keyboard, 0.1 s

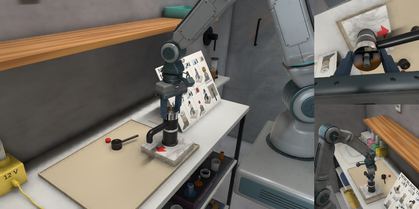R 51 411 805, -1 100 0, -77 0 -64, 55. Base. Camera 1378, 0 43 90, 100 0 0

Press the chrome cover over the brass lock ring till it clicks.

> x12
